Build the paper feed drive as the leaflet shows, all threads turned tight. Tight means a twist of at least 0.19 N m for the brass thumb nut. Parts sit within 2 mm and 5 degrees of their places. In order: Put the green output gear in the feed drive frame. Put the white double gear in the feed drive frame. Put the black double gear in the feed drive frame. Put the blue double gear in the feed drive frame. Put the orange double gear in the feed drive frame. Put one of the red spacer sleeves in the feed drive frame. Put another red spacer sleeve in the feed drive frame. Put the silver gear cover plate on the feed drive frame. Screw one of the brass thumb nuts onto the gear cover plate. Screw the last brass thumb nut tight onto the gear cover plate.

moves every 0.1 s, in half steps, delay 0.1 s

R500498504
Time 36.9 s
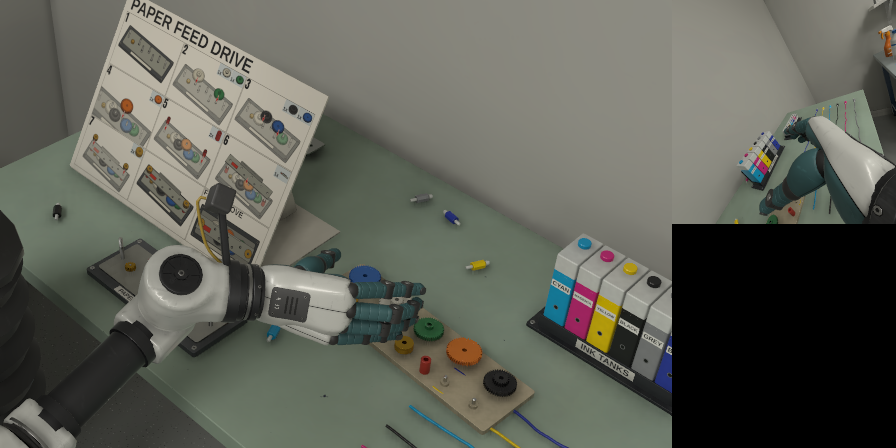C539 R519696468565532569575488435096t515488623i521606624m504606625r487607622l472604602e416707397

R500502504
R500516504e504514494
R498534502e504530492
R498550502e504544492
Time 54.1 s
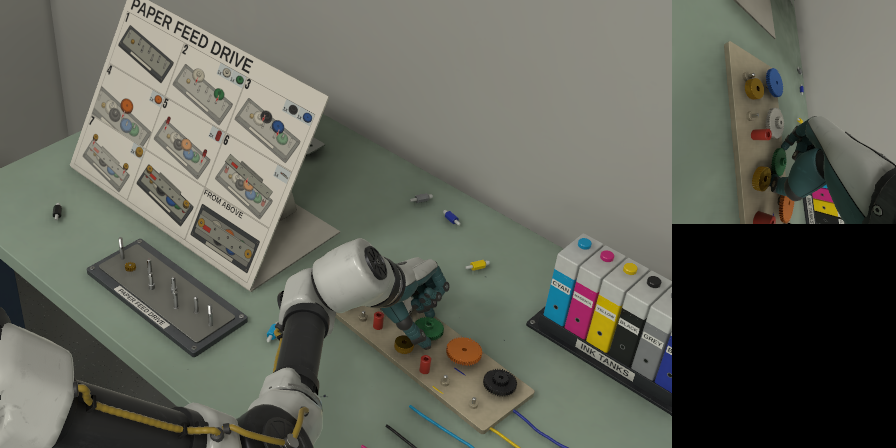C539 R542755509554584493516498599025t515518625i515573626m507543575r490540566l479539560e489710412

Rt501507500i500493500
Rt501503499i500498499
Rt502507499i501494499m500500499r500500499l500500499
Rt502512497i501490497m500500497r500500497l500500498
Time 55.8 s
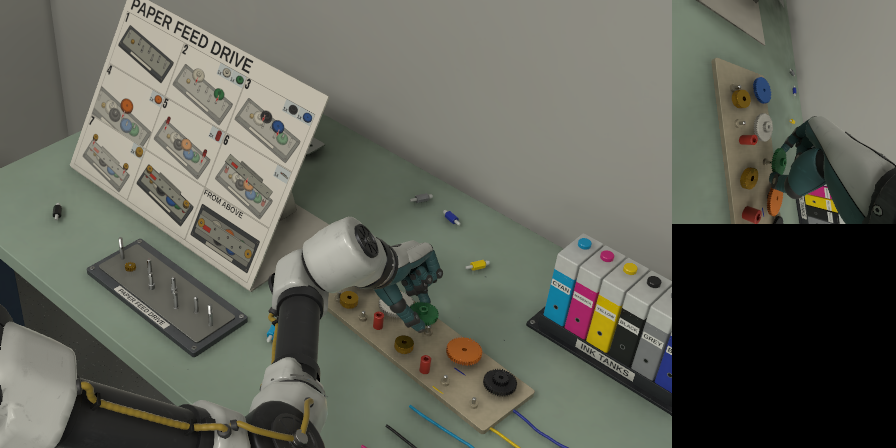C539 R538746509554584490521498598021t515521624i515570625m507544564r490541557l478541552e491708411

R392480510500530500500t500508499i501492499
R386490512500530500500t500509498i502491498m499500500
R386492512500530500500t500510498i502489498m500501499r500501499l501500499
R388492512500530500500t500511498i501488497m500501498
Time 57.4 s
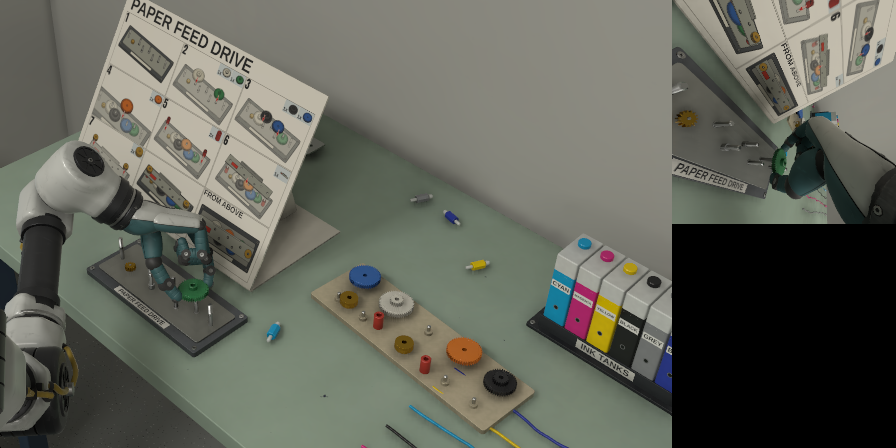C539 R462746515534584457580498560022t514521624i515570625m506545564r490543557l479541552e424722443

Rt500506499i501494499m500500501r499500500l501500500
Rm500499502r500500502l500499501
Rl500499502
Rm500499502r500499502
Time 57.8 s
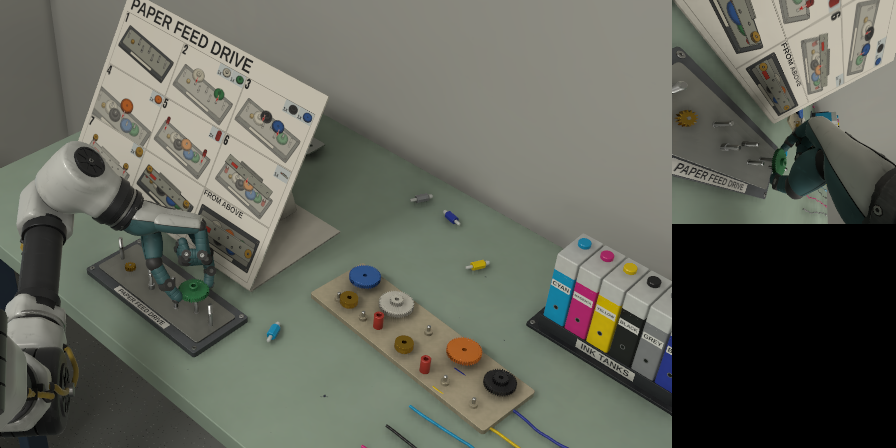C539 R462746515534584457580498560022t514521624i515570625m506544565r490542558l478541552e424722443

hold
R500496498
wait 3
R502502498
R504508498
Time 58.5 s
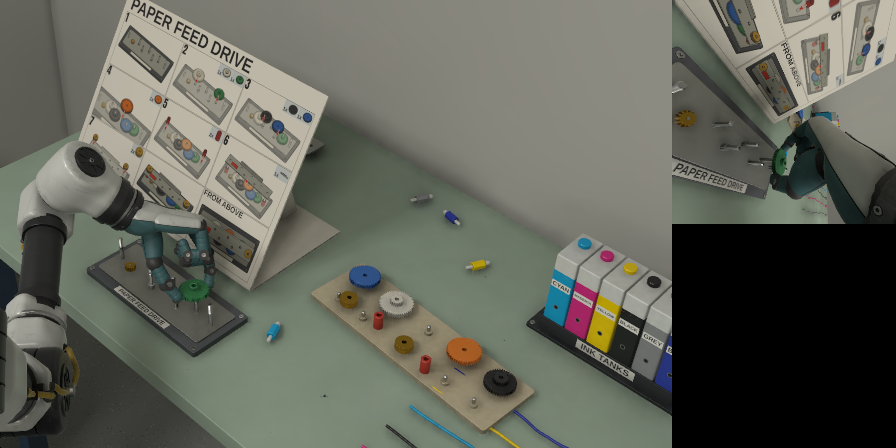C539 R462746515534584457580498560021t514521624i515570625m506544566r490541559l478541553e424722443

hold
hold
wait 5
R498498500
R496500500
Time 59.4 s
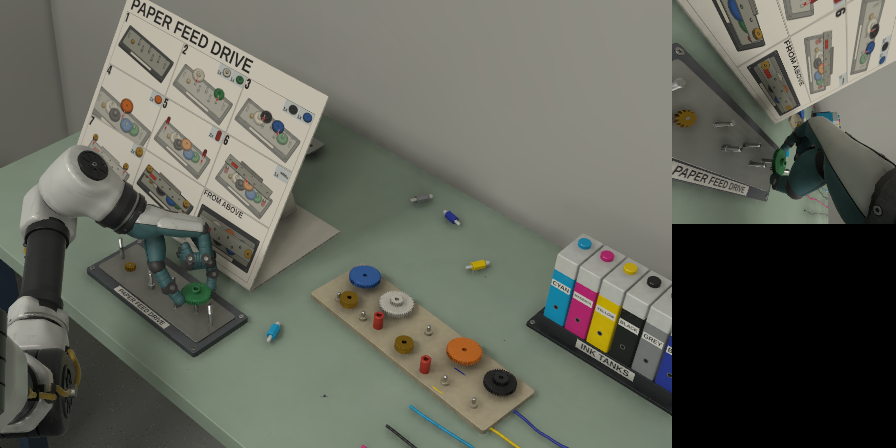C539 R463748515534584457580498560021t514521624i515570625m506544566r490541559l478541553e425722443

R496502498
R498506498
R498512498
R498520498
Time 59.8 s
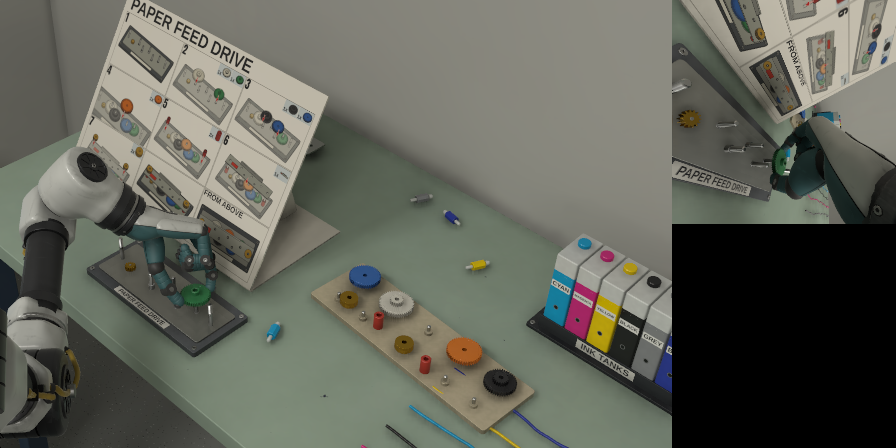C539 R463749515534584457580498560021t514521624i515570625m506544566r490541559l478541553e424722443

R498524498
R498522498
R498512498
hold
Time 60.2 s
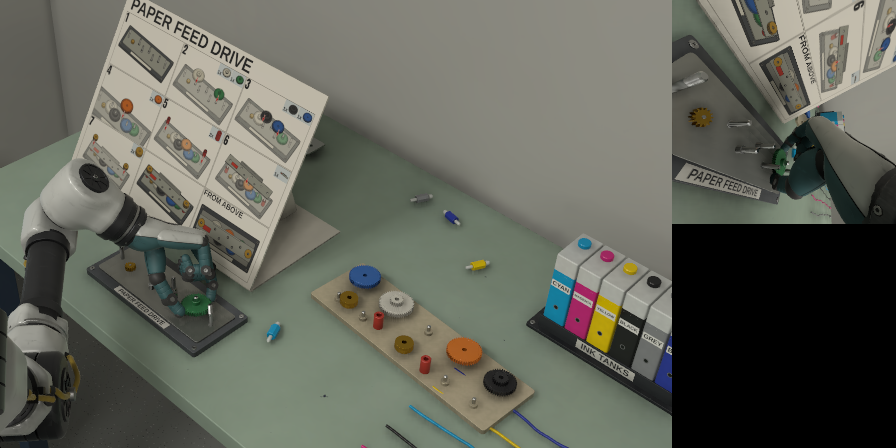C539 R463754515534584457580498560021t514521624i515570625m506544566r490541559l478541553e424722442

Rt503507499
Rt503508499i501492499
Rt503509499i501491498m500501499r500501499l501500499
Rt503511499i501490498m500501498r500501498
